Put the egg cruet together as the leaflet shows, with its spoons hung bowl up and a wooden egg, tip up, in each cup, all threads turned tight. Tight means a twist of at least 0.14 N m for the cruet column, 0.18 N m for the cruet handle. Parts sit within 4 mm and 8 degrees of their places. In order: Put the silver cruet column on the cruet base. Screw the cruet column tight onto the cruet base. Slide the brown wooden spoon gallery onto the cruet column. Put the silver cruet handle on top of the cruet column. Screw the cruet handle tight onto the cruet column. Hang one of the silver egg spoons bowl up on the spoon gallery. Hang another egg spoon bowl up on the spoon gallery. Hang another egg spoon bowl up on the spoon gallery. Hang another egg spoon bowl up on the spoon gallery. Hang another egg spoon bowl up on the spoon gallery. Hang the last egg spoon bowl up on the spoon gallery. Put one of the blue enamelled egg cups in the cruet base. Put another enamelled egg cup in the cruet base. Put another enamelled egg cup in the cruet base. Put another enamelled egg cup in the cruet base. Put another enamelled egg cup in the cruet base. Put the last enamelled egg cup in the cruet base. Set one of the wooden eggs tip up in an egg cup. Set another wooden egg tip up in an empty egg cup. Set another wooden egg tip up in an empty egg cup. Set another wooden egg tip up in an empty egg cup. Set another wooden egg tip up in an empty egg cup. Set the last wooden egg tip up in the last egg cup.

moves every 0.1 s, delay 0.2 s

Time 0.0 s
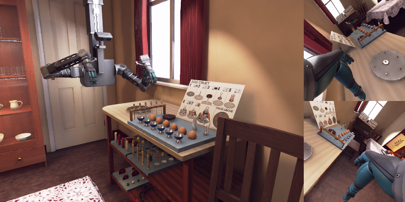C512 R388545632501600499554499416096t515488623i521606624m504606625r487607622e291529668 L493555701500600499446501584096t515512623i521394624m504394625r487393622e479576780

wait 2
L502500500498498498500
L505500499495495494500e506500513
L508500499492493491500e511498523
L508500499490493488500e514496531
L505502498487494486500e515494537
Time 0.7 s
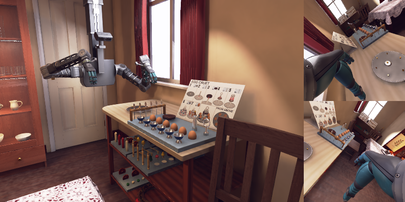C512 R388545632501600499554499416096t515488623i521606624m504606625r487607622e291529668 L493555701502600497445503583096t515512623i521394624m504394625r487393622e480576782

L507501504486495485500e516492544
L505499506501501500500 B500500500
L507500506501500500500
hold
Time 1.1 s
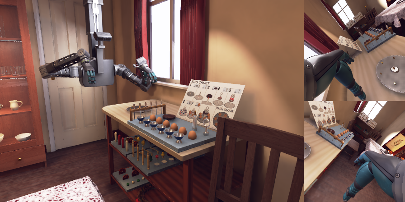C512 R387544630500600499553499415096t515488623i521606624m504606625r487607622e290529668 L493555698513598488441517579096t515512623i521394624m504394625r487393622e483576788

hold
hold
L505499504e498502497
Le495505495
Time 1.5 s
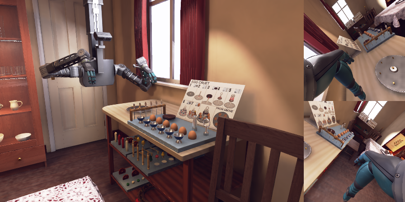C512 R387544631500600499553499415096t515488623i521606624m504606625r487607622e290529668 L493556698512599488441517579096t515512623i521394624m504394625r487393622e483576788

Le493507493
hold
L500500500500501500500
hold
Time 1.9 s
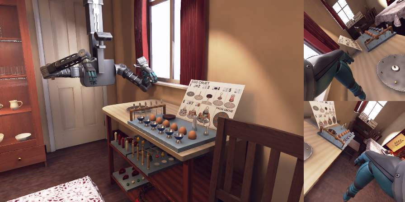C512 R389545632501600499554499416096t515488623i521606624m504606625r487607622e291529668 L494555699513599489441517579096t515512623i521394624m504394625r487393622e481577786

L500500501500500500500
hold
L500499500500500500500
R500498500 L500497499
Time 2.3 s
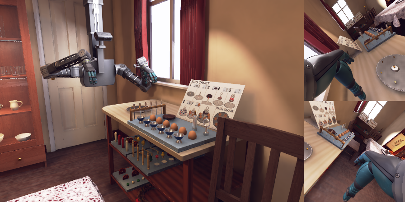C512 R388545632501600499553499415096t515488623i521606624m504606625r487607622e290529668 L494555699512599488441517579096t515512623i521394624m504394625r487393622e481578786

R500494500e500493500 L500494499e500493500
R500489500e500488500 L500490500e500489501
R500486500e500485500 L500486500e500485501
R502484501e500483500 L503481501e500482501
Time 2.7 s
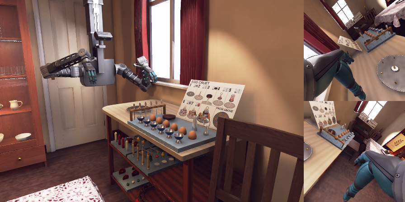C512 R388543632501600499553499415096t515488623i521606624m504606625r487607622e290528668 L494554699512599488441517579096t515512623i521394624m504394625r487393622e481577785

R505480501e500479500 L506475502e500477501
R507503502 L508500502500500499500
hold
hold
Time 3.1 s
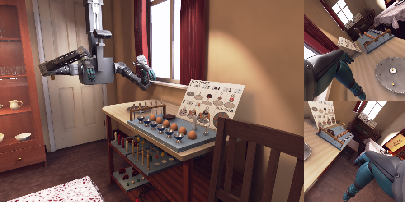C512 R386540631500600499553499415096t515488623i521606624m504606625r487607622e290524668 L492551698511599488442516580096t515512623i521394624m504394625r487393622e481573785

hold
L507499506
L505498504
Le495504495
Le492506493
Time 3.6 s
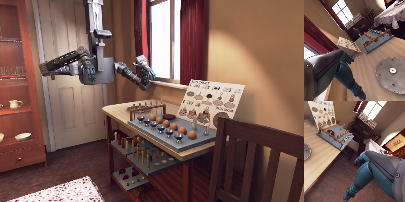C512 R387540631500600499553499415096t515488623i521606624m504606625r487607622e290524668 L492552697511599488442517580096t515512623i521394624m504394625r487393622e481573786

Le492507494
L501500501500500500500
hold
hold
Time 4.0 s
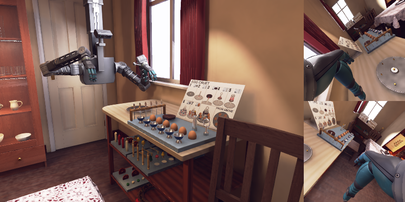C512 R388540632501600499553499416096t515488623i521606624m504606625r487607622e291524668 L493551698512599488442517579096t515512623i521394624m504394625r487393622e478575784

L501500500
hold
L500500500e490507491
Le480513482
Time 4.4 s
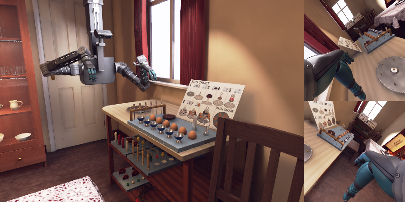C512 R388540632501600499553499415096t515488623i521606624m504606625r487607622e290524668 L493551698512599488442517580096t515512623i521394624m504394625r487393622e478575783

L498500499e475515478
Le475513478
L500499500e475511479
Le475509480
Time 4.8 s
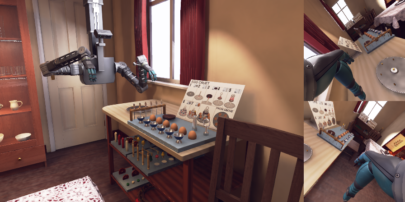C512 R388540632501600499553499415096t515488623i521606624m504606625r487607622e290524668 L493551698511599488442516580096t515512623i521394624m504394625r487393622e471580778

hold
Le493502494
hold
hold
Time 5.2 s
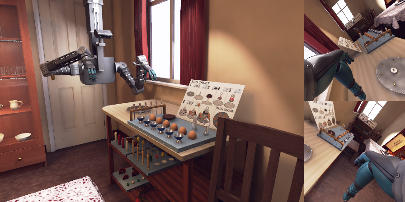C512 R388540632501600499553499415096t515488623i521606624m504606625r487607622e290524668 L493551698511599488442516580096t515512623i521394624m504394625r487393622e462583770

hold
hold
R500499500 L500499500
R500496500e500496500 L500496500e500496500
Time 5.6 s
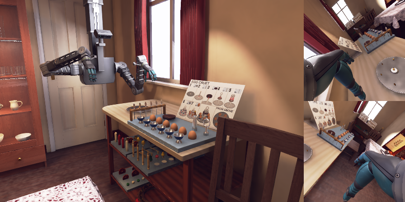C512 R388540632501600499553499415096t515488623i521606624m504606625r487607622e290524668 L493551698512599488442516580096t515512623i521394624m504394625r487393622e461583770

R500491500e500491500 L500492500e500492501
R500487500e500487500 L500487500e500488501
R500485500e500484500 L500485500e500485501
R500482500e500481500 L500481500e500481500
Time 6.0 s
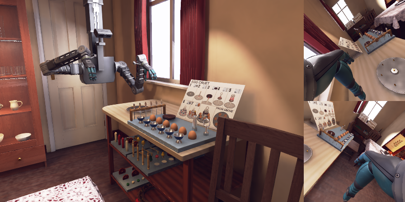C512 R388537632501600499553499415096t515488623i521606624m504606625r487607622e290522668 L493549698512599488442516580096t515512623i521394624m504394625r487393622e461582770

R500478500e500479500 L500478500e500478499
R500474500e501477500 L500474500e501476498
R500474500e501477500 L500474500e501476498
R500476500e501477500 L500476500e501477499
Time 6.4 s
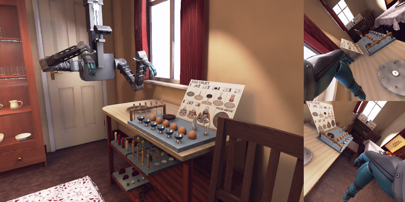C512 R388530632501600499553499415096t515488623i521606624m504606625r487607622e290515668 L493542698512599488442516580096t515512623i521394624m504394625r487393622e462574770

R500479500e500479500 L500479500e500479500
R500479500e500479500 L500479500e500479500
R500479500e500479500 L500479500e500479500
R500478500e500479500 L500478500e500479500
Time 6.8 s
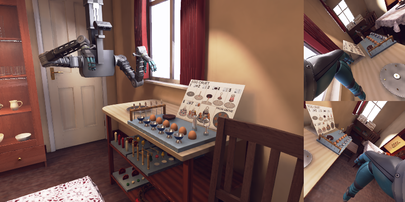C512 R388519632501600500553499415096t515488623i521606624m504606625r487607622e291505668 L493530698512599488442516580096t515512623i521394624m504394625r487393622e462564769

R500479500e500479500 L500480500e499480500
R500480500e500479500 L500480500e499480501
R500479500e500478500 L500479500e500479501
R500477500e500478500 L500477500e501478500
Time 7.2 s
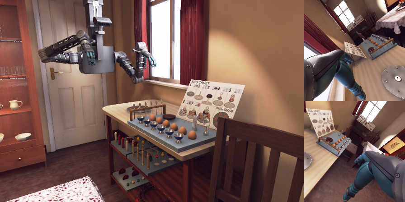C512 R388511632501600499553499415096t515488623i521606624m504606625r487607622e291496668 L493522698512599488442516580096t515512623i521394624m504394625r487393622e462555769

R500478500e500479500 L500478500e500479500
R500479500e500479500 L500479500e499479500
R500478500e500478500 L500478500e500478500
R500479500e500478500 L500478500e500479500
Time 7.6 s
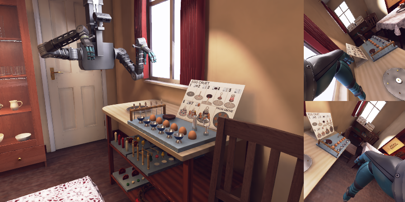C512 R388501632501600499553499415096t515488623i521606624m504606625r487607622e291487668 L493512698512599488442516580096t515512623i521394624m504394625r487393622e462546769

R500479500e500479500 L500479500e500479500
R500480500e500479500 L500480500e500480501
R500480500e500479500 L500480500e500480501
R500478500e500479500 L500478500e500479500
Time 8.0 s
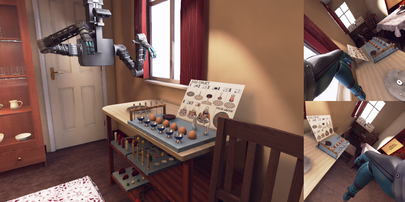C512 R388493632501600499553499415096t515488623i521606624m504606625r487607622e291478668 L493504698512599488442516580096t515512623i521394624m504394625r487393622e462537769

R500478500e500479500 L500479500e500479500
R500480500e500479500 L500480500e500480500
R500481500e500480500 L500481500e500481501
R500479500e500480500 L500479500e500479500
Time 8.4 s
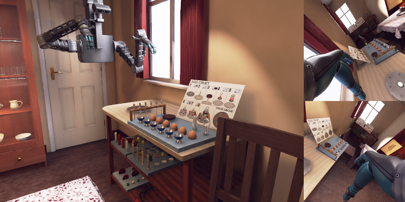C512 R388483632501600499553499415096t515488623i521606624m504606625r487607622e291470668 L493495698512599488442516580096t515512623i521394624m504394625r487393622e462528769

R500478500e500479500 L500478499e500478500
R500479500e500478500 L500478500e499479500
R500478500e500478500 L500478500e500478500
R500479500e500478500 L500479500e500479501
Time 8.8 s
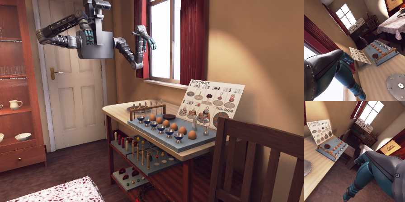C512 R388474632501600499553499415096t515488623i521606624m504606625r487607622e291461668 L493486698512599488442516580096t515512623i521394624m504394625r487393622e462520769

R500479500e500478500 L500479500e500479501
R500478500e500478500 L500479500e500479500
R500479500e500479500 L500479500e500480500
R500479500e500480500 L500479500e500480500
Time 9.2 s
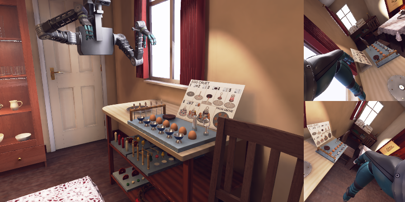C512 R388466632501600499553499415096t515488623i521606624m504606625r487607622e291452668 L493477698512599488442516580096t515512623i521394624m504394625r487393622e462511769

R500479500e500480500 L500479500e500479500
R500480500e500479500 L500480500e499480501
R500484500e499480500 L500484500e498482503
R500488500e499484500 L500488500e498486503
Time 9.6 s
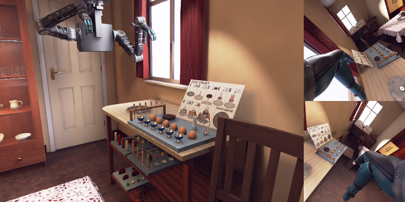C512 R388458632501600499553499415096t515488623i521606624m504606625r487607622e291443668 L493469698512599488442516580096t515512623i521394624m504394625r487393622e462502769

R500492500e499490500 L500492500e499491502
R500496500 L500495500
hold
hold
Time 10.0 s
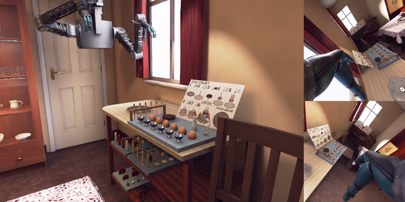C512 R388452632501600499553499415096t515488623i521606624m504606625r487607622e290436668 L493464698512599488442516580096t515512623i521394624m504394625r487393622e461496770

hold
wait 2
L498511501501501501500e503504510
L496523502502501502500e505509519
L494531503503501502500e500514521
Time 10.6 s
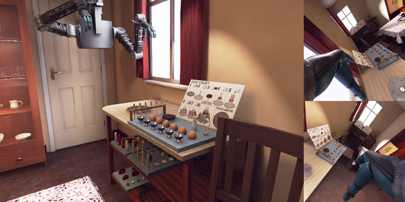C512 R388452632501600499553499415096t515488623i521606624m504606625r487607622e290436668 L493464698512599488442516580096t515512623i521394624m504394625r487393622e461496770

L493533503503501502500
L492535504503501503500
L491537506503501503500
L490539508503502503500
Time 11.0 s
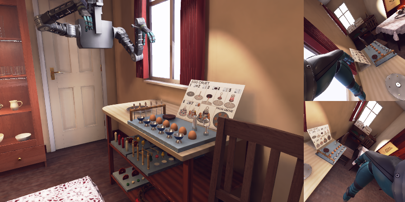C512 R388452632501600499553499415096t515488623i521606624m504606625r487607622e290436668 L491475699509599492443512581096t515512623i521394624m504394625r487393622e461501777

L489541509504502503500
L488542511504501503500
L486543512504501504500
L484544515504502504500
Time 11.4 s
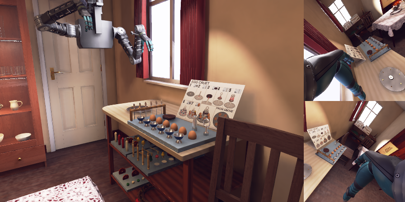C512 R388452632501600500553499415096t515488623i521606624m504606625r487607622e290436668 L487489702505600496444507583096t515512623i521394624m504394625r487393622e456508786

L484544517504502504500
L483544520505501504500
L481544522505501504500
L480544524505501504500
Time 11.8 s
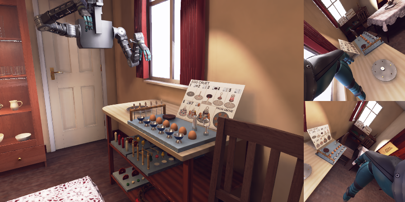C512 R388452632501600500553499415096t515488623i521606624m504606625r487607622e290436668 L481507708501600502446499584096t515512623i521394624m504394625r487393622e449515797

L500500500500500500500
hold
hold
hold
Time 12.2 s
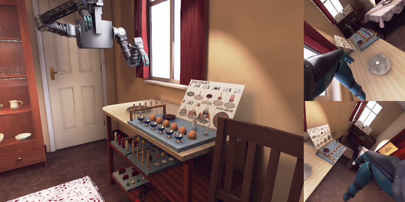C512 R388452632501600499553499415096t515488623i521606624m504606625r487607622e290436668 L477518713497600506446494584096t515512623i521394624m504394625r487393622e446518804

hold
L499501501
L501501498
L503501496
L504499493
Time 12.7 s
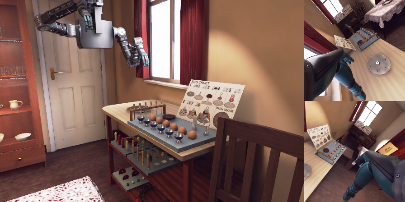C512 R388452631501600499553499415096t515488623i521606624m504606625r487607622e290436668 L477518713497600506446493584096t515512623i521394624m504394625r487393622e446518804

L504499494
hold
hold
hold
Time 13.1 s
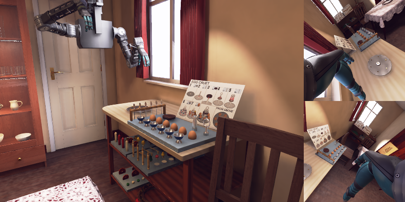C512 R388452632501600499553499415096t515488623i521606624m504606625r487607622e290436668 L478518711497600506446493584096t515512623i521394624m504394625r487393622e446517802

hold
Le496501497
Le489503493
hold
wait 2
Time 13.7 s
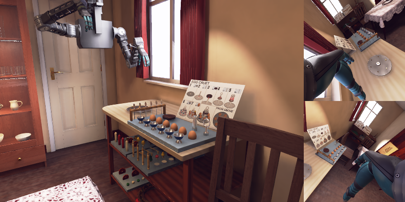C512 R388452632501600499553499415096t515488623i521606624m504606625r487607622e290436668 L478518711497600506446493584096t515512623i521394624m504394625r487393622e445518800

hold
Ri501500500r500495501
Rm501500500r500472499
Ri502500500m502500500r501440477
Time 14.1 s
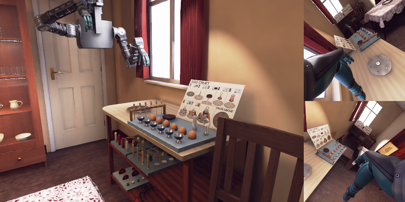C512 R388452632501600499553499415096t515488623i521606624m504606625r487607622e290436668 L478518711497600506446493584096t515512623i521394624m504394625r487393622e444518800

Rr502443452
Rr506469452
Rr502493469
hold
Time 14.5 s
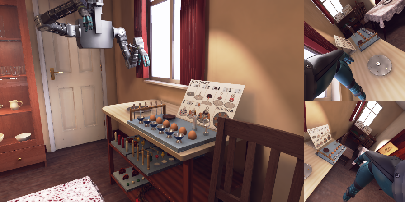C512 R388452632501600499553499415096t515488623i523605624m506606625r490542586e290436668 L478518711497600506446493584096t515512623i521394624m504394625r487393622e444518800

Rr500500495
hold
R501501501501500499500
R503502503503500498500
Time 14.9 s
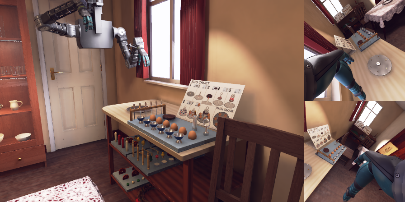C512 R388452632501600499553499415096t515488623i523606624m506606625r490540567e290436668 L478518711497600506446493584096t515512623i521394624m504394625r487393622e444518800

R505503506505500496500
R508504509507500495500
R510505512509500493500
R512506514511500491500
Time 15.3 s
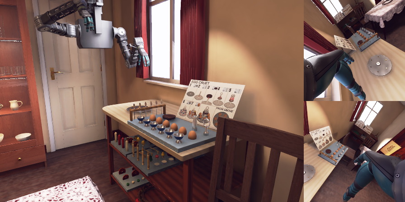C512 R390453634505600504553501415096t515488623i523606624m506606625r490540566e290437668 L478518711497600506446493584096t515512623i521394624m504394625r487393622e444518800

R513506517514500489500
R514505520517501488500
R516502522520501487500
R517500523522502486500
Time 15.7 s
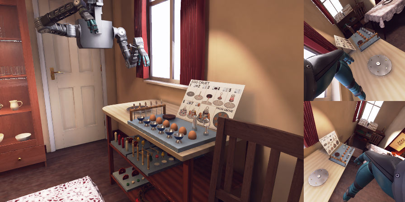C512 R396455641518596521554508416096t515488623i523606624m506606625r490540566e290440668 L478518711497600506446493584096t515512623i521394624m504394625r487393622e444518800

R517497524525503485500
R516493525528504484500
R515488525531505483500
R514483523533506483500
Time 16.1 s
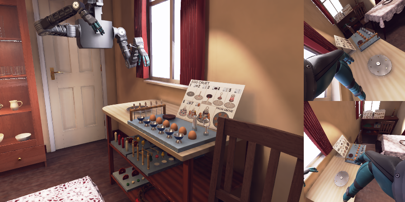C512 R404454652538578550555524420096t515488623i523606624m506606625r490540566e290445668 L478518711497600506446493584096t515512623i521394624m504394625r487393622e444518800

R512479519536507483500
R509474513539507483500
R505470507542508483500
R501467499545508484500
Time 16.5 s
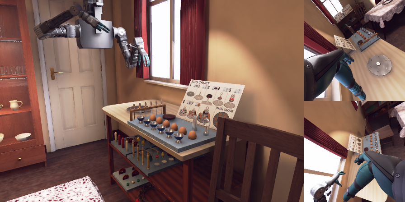C512 R410444661559535573557546432096t515488623i523606624m506606625r490540566e288452669 L478518711497600506446493584096t515512623i521394624m504394625r487393622e444518800

R497465491548509485500
R493466481550509485500
R488468471552508485500
R482473461554507486500
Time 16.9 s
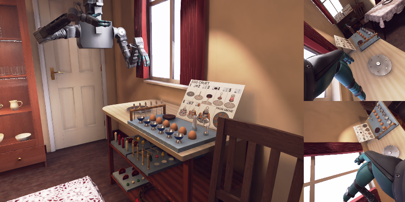C512 R410428660568471567565566463096t515488623i523606624m506606625r490540566e285460672 L478518711497600506446493584096t515512623i521394624m504394625r487393622e444518800

R477480452556507486500
R473490445558506486500
R469500440559505486500
R465511437560504486500
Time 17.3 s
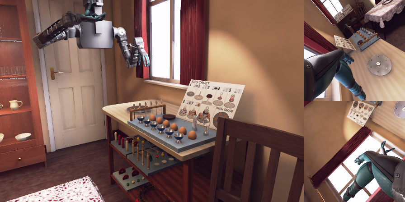C512 R402416641560422515578562508096t515488623i523606624m506606625r490540566e281469676 L478518711497600506446493584096t515512623i521394624m504394625r487393622e444518800

R461523437560504485500e485516515
R460535439560503484500
R459545444560503484500
R459554451560502483500
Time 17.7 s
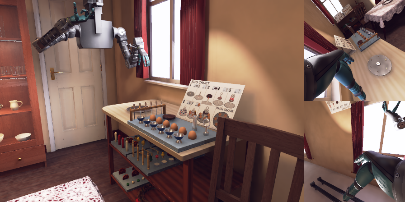C512 R387420615543424451588526539096t515488623i523606624m506606625r490540566e276477682 L478518711497600506446493584096t515512623i521394624m504394625r487393622e444518800

R459561460559502482500
R459566469558502481500
R460569478558503480500
R459572486557504480500e485510520
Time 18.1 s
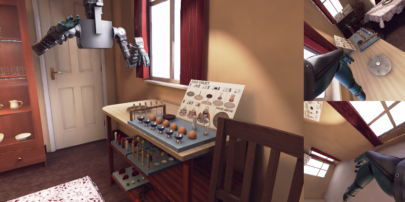C512 R367447591527488405587461530096t515488623i523606624m506606625r490540566e269482689 L478518711497600506446493584096t515512623i521394624m504394625r487393622e444518800

R454574494557507480500
R445576498555510482500e486513525
R431572497548515487500e488512525
R419566494538518495500e491514525
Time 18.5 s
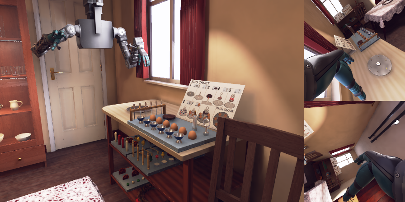C512 R349481588529555422569431477096t515488623i523606624m506606625r490540566e263485698 L478518711497600506446493584096t515512623i521394624m504394625r487393622e444518800

R408560494528519503500e495516524
R399556496521520508500e498516523
R394553501517520511500e499515523
R395552509515520511500e500515522
